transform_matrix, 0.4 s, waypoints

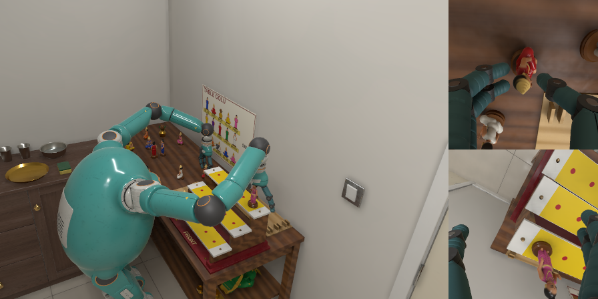R 402 -418 1139, 1 0 -100, -53 85 -1, 126, tips 0 -75 145, 12 75 146, -12 74 146. L 566 229 916, 1 0 -100, -1 -100 0, 31, tips 0 25 145, 12 -24 147, -12 -24 147. Base. Camera -300 -1257 1907, 49 74 -45, 85 -53 5
right matrix: -0.850 -0.527 0.012 0.402 -0.527 0.850 0.000 -0.418 -0.010 -0.007 -1.000 1.139; gripper: 0.126; thumb: 0.000 -0.075 0.145; index: 0.012 0.075 0.146; middle: -0.012 0.074 0.146
left matrix: 1.000 -0.012 0.009 0.566 -0.012 -1.000 0.000 0.229 0.009 0.000 -1.000 0.916; gripper: 0.031; thumb: 0.000 0.025 0.145; index: 0.012 -0.024 0.147; middle: -0.012 -0.024 0.147
base: 0.000 0.000 0.000

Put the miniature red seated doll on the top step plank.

right matrix: -0.850 -0.527 0.012 0.402 -0.527 0.850 0.000 -0.418 -0.011 -0.007 -1.000 1.139; thumb: 0.000 -0.076 0.145; index: 0.012 0.074 0.146; middle: -0.012 0.074 0.147
left matrix: 1.000 -0.013 0.011 0.566 -0.013 -1.000 0.000 0.229 0.011 0.000 -1.000 0.905; gripper: 0.030; thumb: 0.000 0.022 0.145; index: 0.012 -0.021 0.147; middle: -0.012 -0.021 0.147
